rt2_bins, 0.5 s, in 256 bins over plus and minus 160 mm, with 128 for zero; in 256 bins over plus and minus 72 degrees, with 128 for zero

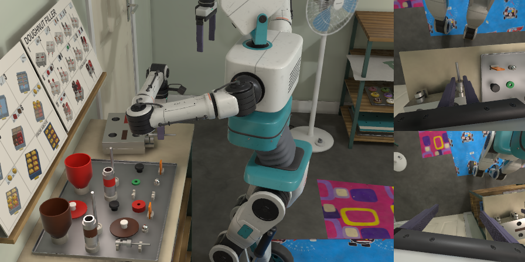R 382 -336 297, 0 0 -100, 0 100 0, 128. L 398 94 83, -1 1 -100, -36 93 1, 23. Base. Camera -351 1618 1128, 31 -79 -52, -93 -37 1

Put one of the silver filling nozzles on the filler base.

0 128 128 128 128 128 128 0 151 33 123 128 127 131 255 128 128 128
